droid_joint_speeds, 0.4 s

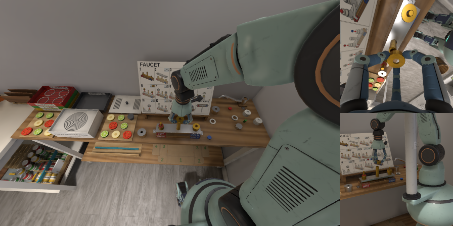R joints -18 6 123 -4 44 -147, 347 113 176, 0 -1 -100, -98 21 0, 35, tips 0 -25 146, 22 12 146, -23 13 146. Torso joints 289. Base. Camera 42 202 689, 56 -7 -82, -12 -99 0

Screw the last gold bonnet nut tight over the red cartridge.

[-0.44, 0.31, -0.25, -0.08, -0.05, -0.24, 0.86, 0.000, 0.000, 0.000, 0.000, 0.000, 0.000, 0.000, 0.000, 0.000, 0.000, 0.000, 0.000, 0.000]
